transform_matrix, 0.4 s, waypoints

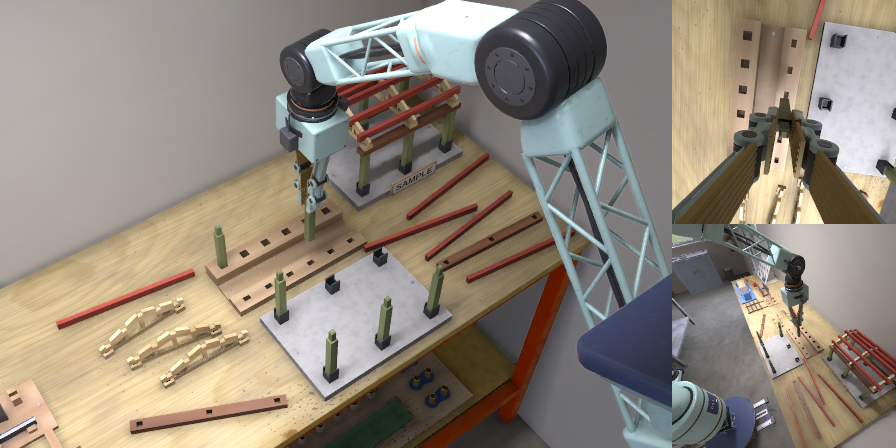R 837 88 208, 2 0 -100, -100 -1 -2, 14. Base. Camera -61 730 1379, 52 -41 -75, -60 -80 3
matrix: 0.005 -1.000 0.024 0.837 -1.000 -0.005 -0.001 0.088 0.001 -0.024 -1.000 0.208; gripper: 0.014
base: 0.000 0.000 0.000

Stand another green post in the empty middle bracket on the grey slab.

matrix: 0.005 -1.000 0.002 0.757 -1.000 -0.005 -0.005 0.089 0.005 -0.002 -1.000 0.190; gripper: 0.000
